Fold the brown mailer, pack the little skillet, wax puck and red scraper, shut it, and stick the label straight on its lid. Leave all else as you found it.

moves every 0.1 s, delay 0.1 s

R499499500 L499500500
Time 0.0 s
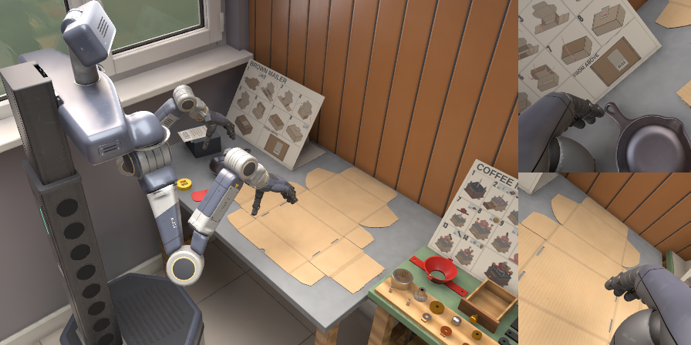C537 R514743534500600500581500558096t515488623i521606624m504606625r487607622l472604602e457745476 L469756634500600500419500442096t515512623i521394624m504394625r487393622l472396602e393758610

B499497501
L499499500 B497490503
B495480505
B492471508
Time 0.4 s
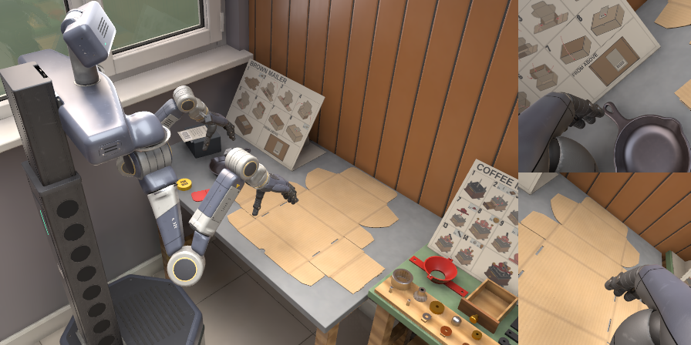C537 R515742532500600500581500559096t515488623i521606624m504606625r487607622l472604602e460745472 L470756631500600500419500441096t515512623i521394624m504394625r487393622l472396602e394758606

B489462511
B487454513
B486448514
B485443515
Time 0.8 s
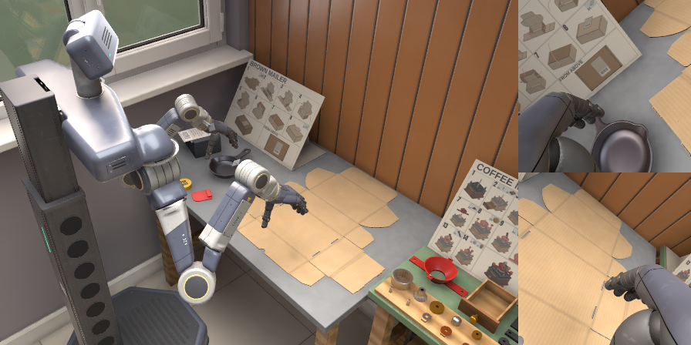C537 R523743517500600500578500562096t515488623i521606624m504606625r487607622l472604602e470745456 L474755615500600500422500438096t515512623i521394624m504394625r487393622l472396602e399758587

B484439517
B483437518
B483437517
B484438517
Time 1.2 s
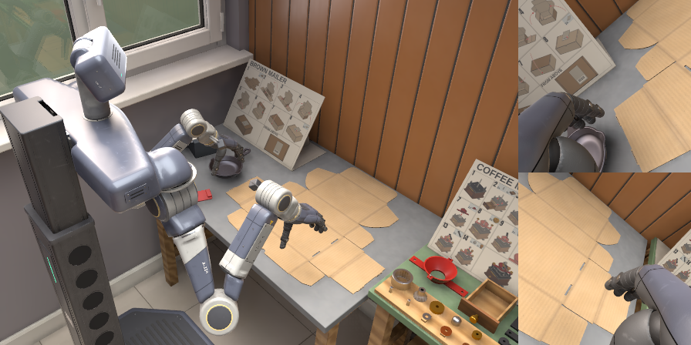C537 R536743497500600500575500566096t515488623i521606624m504606625r487607622l472604602e485745434 L481755592500600500425500434096t515512623i521394624m504394625r487393622l472396602e407758561

B484440517
B485444516
B486450514
B488457512
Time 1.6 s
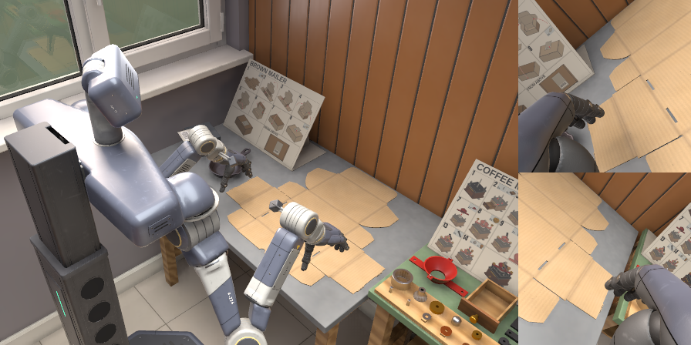C537 R548743480500600500572500570096t515488623i521606624m504606625r487607622l472604602e500745414 L488755572500600500428500430096t515512623i521394624m504394625r487393622l472396602e416758537

B490464509
B493473507
B495483505
B498492502
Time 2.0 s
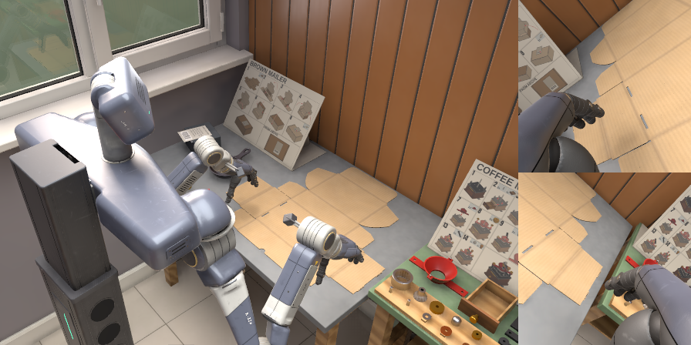C537 R554743471500600500570500571096t515488623i521606624m504606625r487607622l472604602e508745405 L492755562500600500430500428096t515512623i521394624m504394625r487393622l472396602e421758526

hold
hold
hold
hold
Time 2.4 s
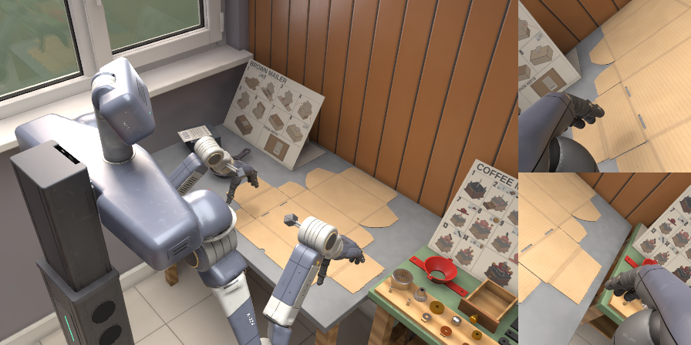C537 R554743472500600500570500572096t515488623i521606624m504606625r487607622l472604602e508745405 L492756563500600500430500428096t515512623i521394624m504394625r487393622l472396602e421758526

hold
R499499500 L499499500
R498498501e507501499 Le505504503
Re513503498 L498499501e508508505
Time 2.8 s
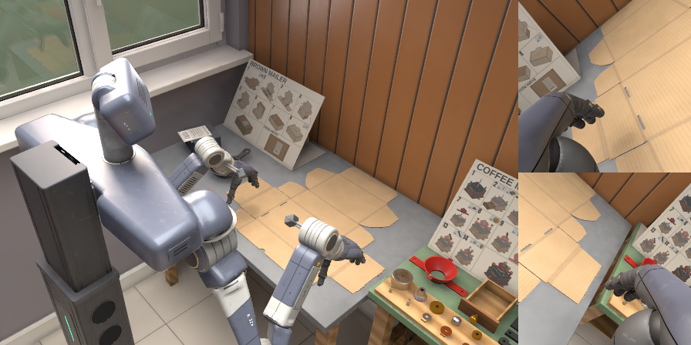C537 R554743471500600500570500571096t515488623i521606624m504606625r487607622l472604602e509745404 L492755562500600500430500428096t515512623i521394624m504394625r487393622l472396602e422758526

Re515504497 Le511510507
Re517504497 Le513511507
Re517504498 Le514511507
Re517504499 Le513511508
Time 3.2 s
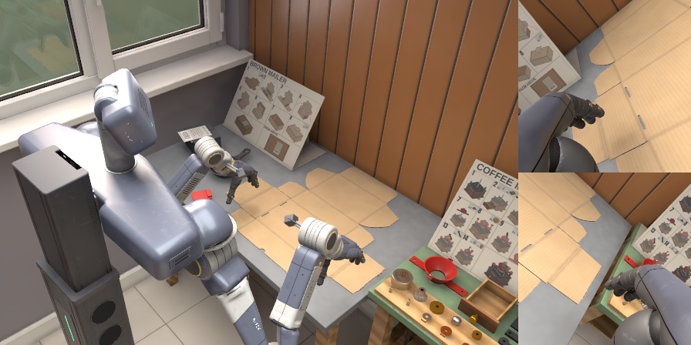C537 R554743472500600500570500572096t515488623i521606624m504606625r487607622l472604602e516747403 L492755562500600500430500428096t515512623i521394624m504394625r487393622l472396602e427763529

R499499500e515504499 L499499500e512509508
R499500500e512503499 L499500500e510508506
Re508502500 Le507506504
hold
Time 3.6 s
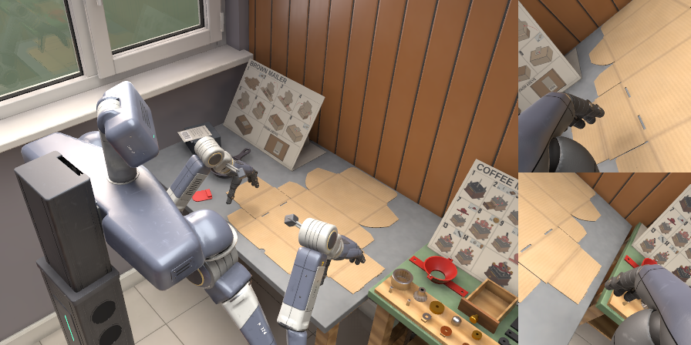C537 R554743472500600500570500571096t515488623i521606624m504606625r487607622l472604602e521748403 L492755562500600500430500428096t515512623i521394624m504394625r487393622l472396602e431767531

hold
hold
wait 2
Lt517491502i501493497m500497500
Lt548461497i502480490m500484497r499493498l499498499
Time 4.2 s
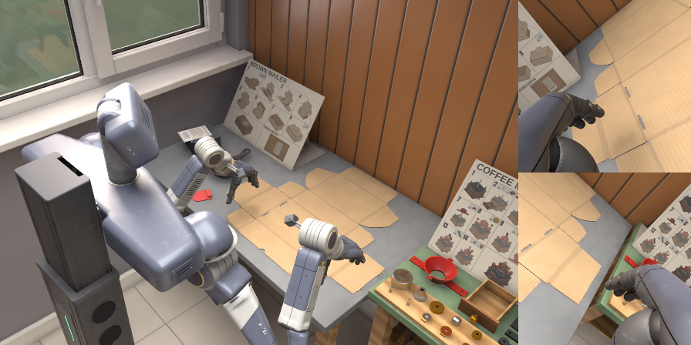C537 R554743472500600500570500571096t515488623i521606624m504606625r487607622l472604602e521749403 L492755562500600500430500428096t516512623i521394624m504394625r487393622l472396602e431767531

Lt559431479i504471482m500471491r498479491l496494496
Lt536413459i505470476m500463482r497474486l492488490
Lt497423456m500471481r496474481l491486488
Lt481453472l492487487
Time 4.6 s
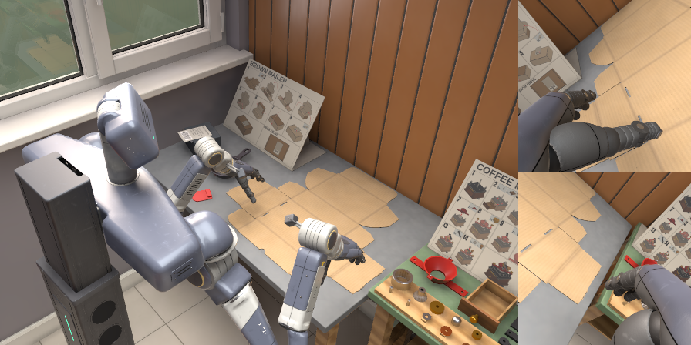C537 R554743472500600500570500572096t515488623i521606624m504606625r487607622l472604602e521749403 L492755562500600500430500428056t579431595i526363604m504357612r485369610l466388597e431767531

Li500497496m500494494r499494495l496495494
Lt491494499i501502502m500506506r500501502l498498497
Lt493506509i502508508m501548524r501526517l500508506
Lt488513515i503517513m501597506r505579512l506544515
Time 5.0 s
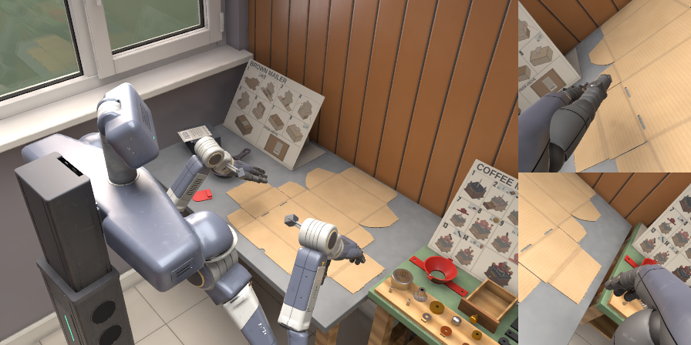C537 R554743472500600500570500572096t515488623i521606624m504606625r487607622l472604602e521749403 L492755562500600500430500428026t559399577i527363604m504353609r483361604l461382591e431767531

Lt481519515i502523514m501599456r507598471l514576493
Lt479515509m501557438r505568443l516569458
Lr502523451l515531450
Lt493502498i500502500m500500487l505504473
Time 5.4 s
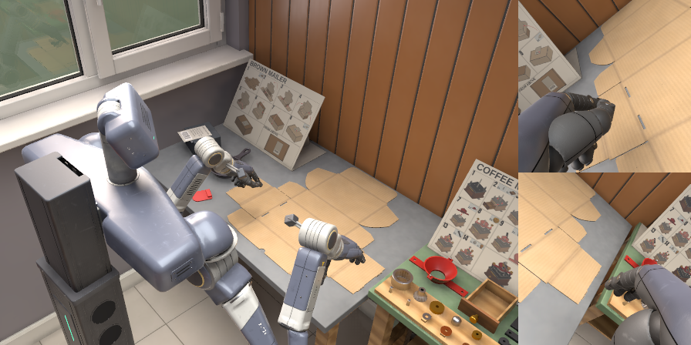C537 R554743472500600500570500572096t515488623i521606624m504606625r487607622l472604602e521749403 L492755562500600500430500428000t536418594i529390622m505460571r490463573l478463572e431767531

Lt499503501i500499499m500500496r500500495l500499492
Lt500502500i500498499r500499495l500499497
Rt518509502i501507497m500503500r500501500 Li500497498
Rt548539497i502520490m500516497r499508497l499502499 Lr500500498
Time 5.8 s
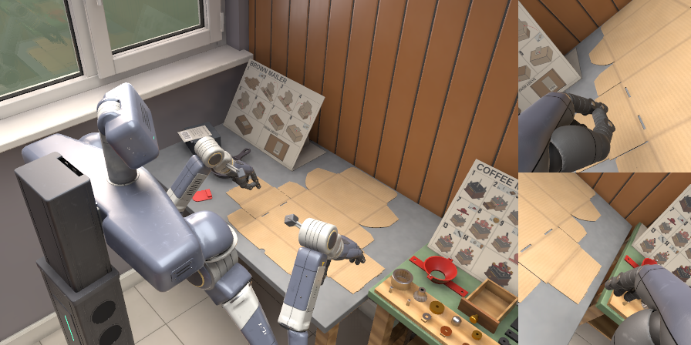C537 R554743472500600500570500572096t516488623i521606624m504606625r487607622l472604602e521749403 L492755562500600500430500428000t533421595i528393624m505460564r490462560l478462555e431767531

Rt558569479i504529482m500529491r498521491l496506496 Li501496498r500500499
Rt536587459i505530476m500537482r497525486l492512490 Li501496498
Rt497577456m501529481r496526482l491514488
Rt481547472l492513487
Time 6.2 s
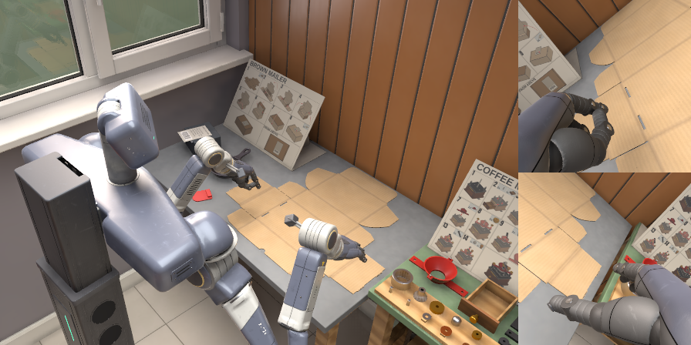C537 R554743472500600500570500571056t580569595i526637604m504643612r485630610l466612597e521749403 L492755562500600500430500428000t533422594i528394624m505460564r490462559l478462555e431767531

Rt484520488i500503496r499506495l496505494
Rt491506498i501498502m500493506r500498502l498502497
Rt493495509i502492508m500452523r501471517l500492506
Rt488487515i503483513m500403505r505420511l506456515
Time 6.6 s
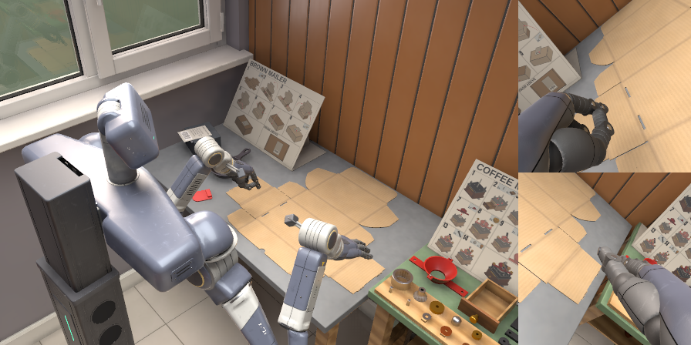C537 R554743472500600500570500571026t559601577i527637604m505646609r483639604l461618591e521749403 L492755562500600500430500428000t533422594i528394624m505460564r490462559l478462555e431767531

Rt481481515i502477514m501402456r507402469l514424493
Rt480485509m501443439r505433443l516432457
Rt487491503r502478449l515469450
Rt493498499i500498500l505496474
